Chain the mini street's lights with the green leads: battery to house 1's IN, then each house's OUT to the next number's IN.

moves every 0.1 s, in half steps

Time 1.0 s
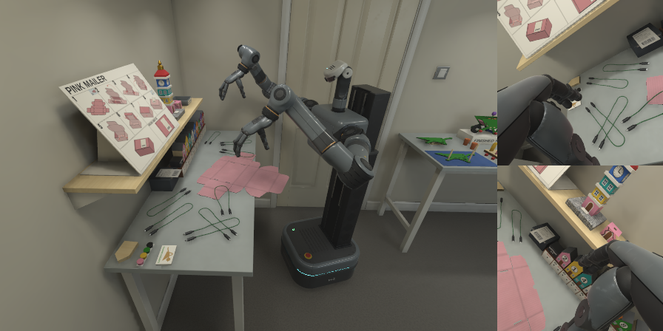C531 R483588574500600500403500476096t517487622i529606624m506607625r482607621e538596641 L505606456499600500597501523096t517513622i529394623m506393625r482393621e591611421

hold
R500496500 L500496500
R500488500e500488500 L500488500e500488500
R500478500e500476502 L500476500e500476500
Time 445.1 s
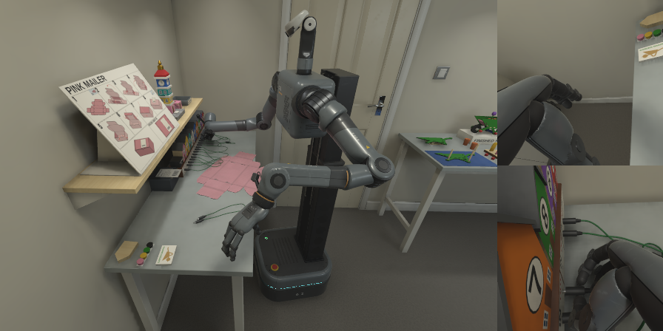C531 R421682645443582496539531587006t517531608i525562609m506544577r487540567e526633604 L497645379499600500581501559096t517513622i529394623m506393625r482393621e604607416

R510482499t500499500i500501500m500500498
R516474498t500497500i500503500 L502500500
R524468497 L504500498
R528466498i500502500e528502511
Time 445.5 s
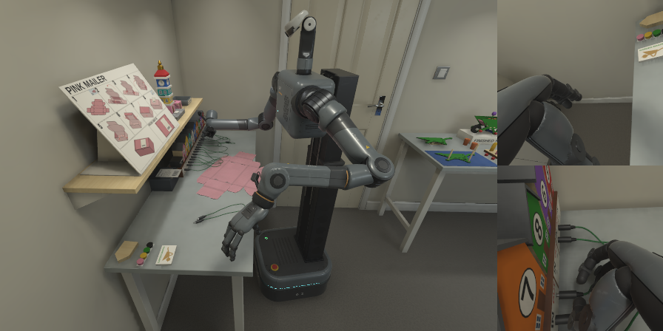C531 R424676644443582497539531587009t517529607i526564609m506544575r487540567e529634604 L497645379499600499581501559096t517513622i529394623m506393625r482393621e604607416

R524474499t500498500i500501500
R514484500t500499500
R506494499
R502498500
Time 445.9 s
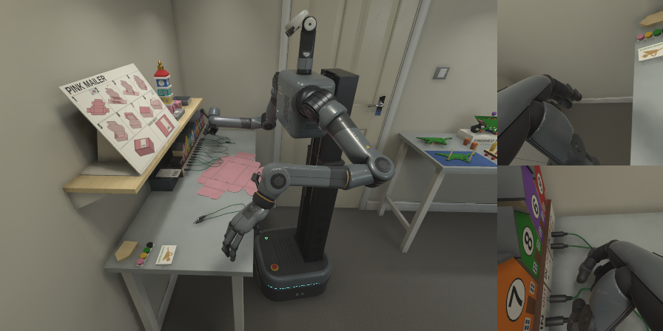C531 R428672644443582497539531586011t517527607i526565609m506544575r487540567e533634605 L497645379499600500581501559096t517513622i529394623m506393625r482393621e604607416

hold
hold
R496508501500500498500t500502500i500498500
R492516501499498496500i500498499m500499499r500500499
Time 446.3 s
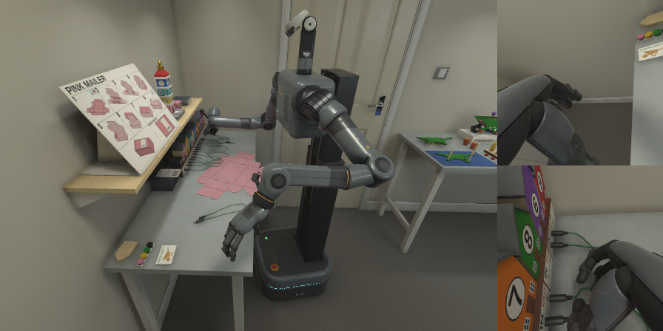C531 R427674644444583496540531586010t517528607i526564609m506544575r487540567e533634605 L497645379499600500581501559096t517513622i529394623m506393625r482393621e604607416

R486526502497498494500i500498500m500499500r500501500
R484530502497498492500t500504500i499496500r500500501
R488530502499498494500r500500501
R494528501
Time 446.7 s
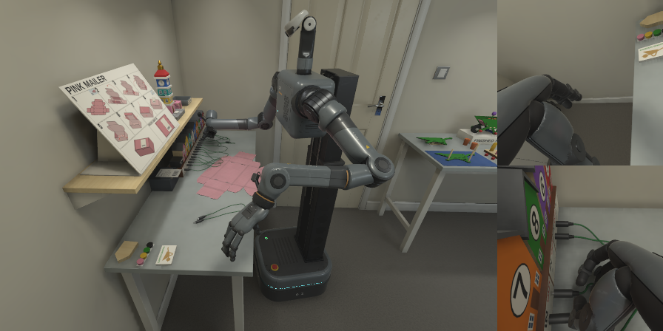C531 R425679644447585494540530587004t517531608i525561609m506543575r487540567e528633605 L497645379499600499581501559096t517513622i529394623m506393625r482393621e604607416

R496522501t500498500r500500499
R494514499500500500500t501502498i500496498m500500498r500500498
R492508499t500499500i500499500m500501500r500500499
R492502501t501503499i500497499m500500499r500500499
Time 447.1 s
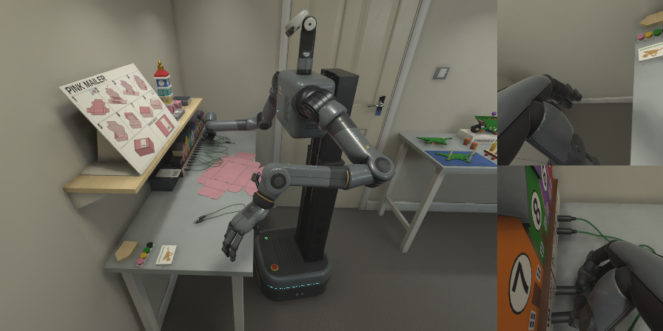C531 R423683644448585494540530587003t518532607i525558608m506544574r487540566e526633604 L497645379499600500581501559096t517513622i529394623m506393625r482393621e604607416

Rt500501501i500502501m500500501r500500501
hold
R500500500t500501501i500498501
Rt500505500i500496500
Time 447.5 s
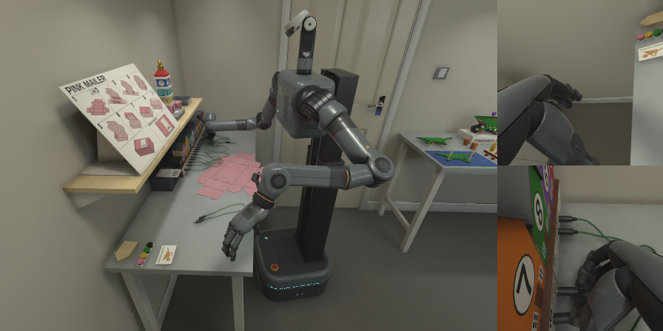C531 R423683645448585494540530587000t518534608i525558609m506544575r487540567e526633604 L497645379499600500581501559096t517513622i529394623m506393625r482393621e604607416

Ri500495500
Rt500501500i500500499
Rt501503498i500496498m500500499r500500499
Rt501504497i500495497m500500497r500500497
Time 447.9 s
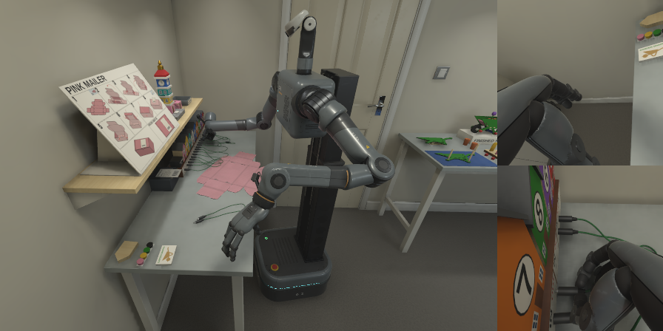C531 R423683645448585494540530587000t517535608i525557609m506544574r487540566e526633604 L497645379499600500581501559096t517513622i529394623m506393625r482393621e604607416

Rt501505497i500494497
R498500500t501506497i500494497m500500497r500500497
R498500502t501507497i499493497m500500497r500500497
Rm500500497r500500497
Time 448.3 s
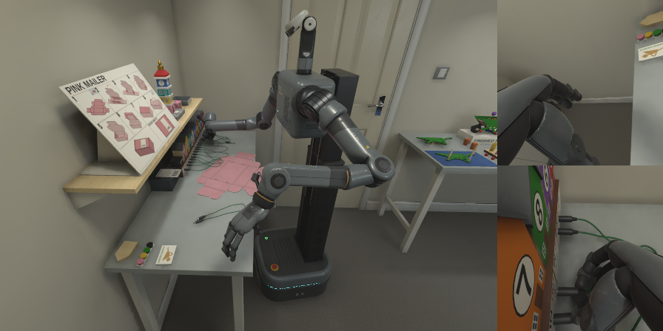C531 R423683645448585494540530587000t516536607i525555609m506544570r487540562e526633604 L497645379499600500581501559096t517513622i529394623m506393625r482393621e604607416

Rt502508496i499493496m500500497r500500497
Rt503509496i500492496m500500497r500501498
hold
R496498501t503510495i499491495m500501498r500501498
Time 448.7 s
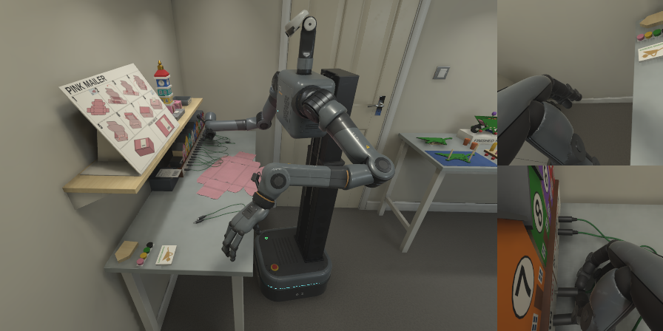C531 R423683645448585494540530587000t516536607i525555608m506544567r487541560e526633604 L497645379499600499581501559096t517513622i529394623m506393625r482393621e604607416

R494498499t503511495r500501499
R489498495t504511494i499490494
R485496494t504511494
R481496492t504512494i499489494
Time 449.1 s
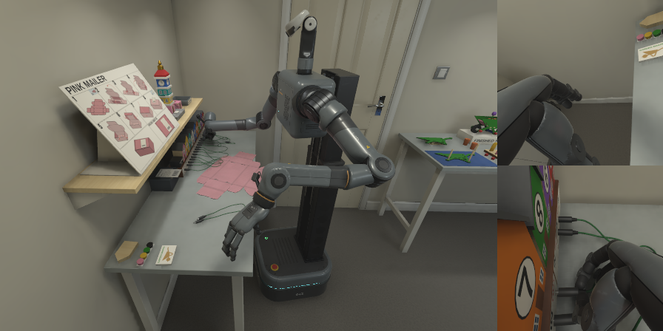C531 R423683645448585495541530586000t515537607i525555608m506545566r487542559e525633604 L497645379499600499581501559096t517513622i529394623m506393625r482393621e604607416

R479496491t505512494i499488493
R474496487t504513494i499487493 L498502500
R470496488 L498502498
R468496488t505513493i499486492 L498502498
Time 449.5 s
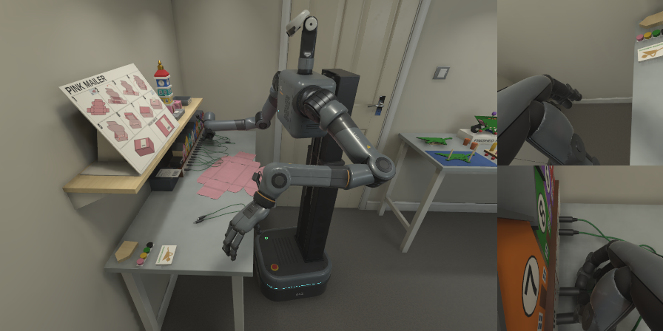C531 R422682645448585495541530586000t514539607i525556609m506545566r487542559e524632604 L497645379499600499581501559096t517513622i529394623m506393625r482393621e604607416

hold
R472498489t506513493i499484491m500500499r500500499
hold
Rt507514492i498483489m500500499
R477498491
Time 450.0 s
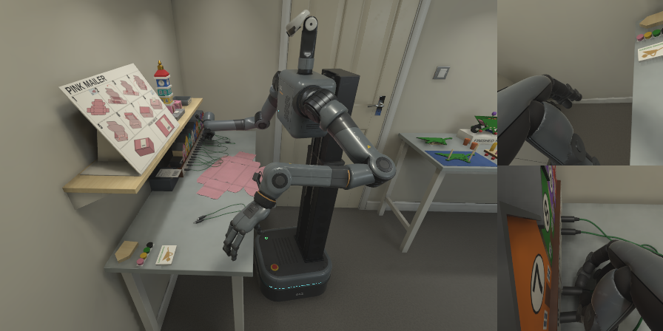C531 R421682644448585495541530586000t512540606i525556609m506545565r487542558e523632603 L498645379499600499581501559096t517513622i529394623m506393625r482393621e604607416

R475498491501496504500
R475498491501498506500
R475500491503498508500t508514492i498482488m500500498r500501499
R473500491503498508500
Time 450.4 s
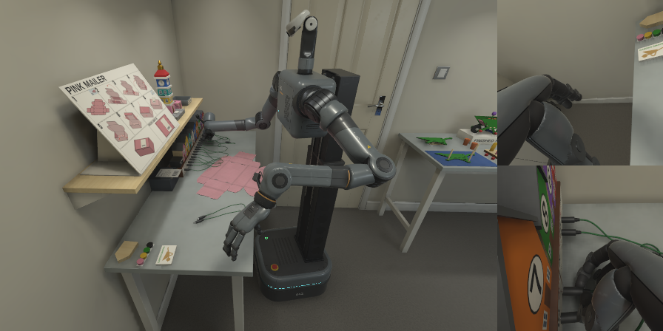C531 R421682645445584497541530586000t511540605i525556609m506545564r486543557e523632603 L498645379499600499581501559096t517513622i529394623m506393625r482393621e604607416

hold
R473500491
R473502491
R475506491
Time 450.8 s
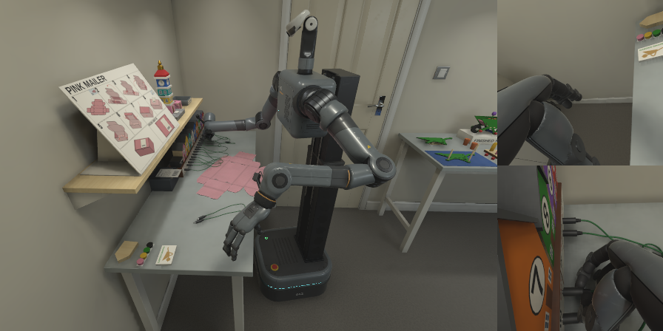C531 R420682645444583497540530586000t511540605i525556609m506545564r486543557e524633603 L498645379499600499581501559096t517513622i529394623m506393625r482393621e604607416

hold
hold
R476502489
R476498489
R476496487
